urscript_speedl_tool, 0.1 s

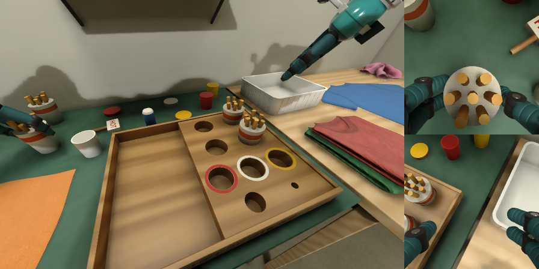R 228 104 372, -41 85 34, 65 0 76, 79, tips 0 -49 146, 12 48 147, -12 48 147. L -403 210 265, 3 91 40, 100 0 -8, 49, tips 0 35 145, 12 -31 146, -12 -31 146. Base. Head -20 40. Camera 271, 0 64 76, 100 0 0

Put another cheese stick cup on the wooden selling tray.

speedl(in_tool([0.000, 0.000, 0.000, 0.00, 0.00, 0.00]), a=5) # right
rq_move(94) # right
set_thumb([0.000, 0.000, 0.000]) # right
set_index([0.000, 0.000, 0.000]) # right
set_middle([0.000, 0.000, 0.000]) # right
speedl(in_tool([0.022, 0.004, -0.050, 0.00, 0.00, 0.00]), a=5) # left
rq_move(186) # left
set_thumb([0.000, 0.000, 0.000]) # left
set_index([0.000, 0.000, 0.000]) # left
set_middle([0.000, 0.000, 0.000]) # left
set_base([0.000, 0.000, 0.00])
set_head([0.00, 0.00])
